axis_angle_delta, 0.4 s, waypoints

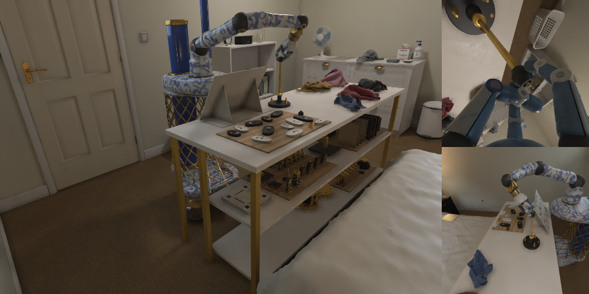R 398 365 1050, -58 18 -80, -77 22 60, 35, tips 0 28 102, 22 11 148, -22 10 148. Base. Camera 1458 -1053 1249, -70 59 -40, 66 75 -5

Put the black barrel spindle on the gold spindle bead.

position: 0.0 0.1 -9.0; rotation: -0.25 -0.39 -0.89 0.1; gripper: 2.0; thumb: 0.0 0.0 0.1; index: -0.8 -0.2 -0.2; middle: 0.8 -0.2 -0.3
